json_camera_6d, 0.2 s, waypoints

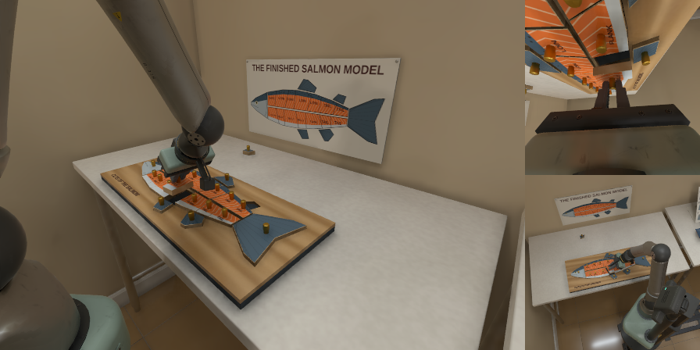R -212 2 652, -46 42 78, -75 29 -60, 12. Base. Camera 1172, -2 -91 -42
{"arm": {"position": [-0.212, 0.002, 0.652], "rotation": [0.481, 0.859, -0.175, -0.745, 0.295, -0.598], "gripper": 0.012}, "base": [0.000, 0.000, 0.000]}

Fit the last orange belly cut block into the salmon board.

{"arm": {"position": [-0.211, 0.008, 0.655], "rotation": [0.480, 0.859, -0.176, -0.745, 0.294, -0.598], "gripper": 0.000}, "base": [0.000, 0.000, 0.000]}
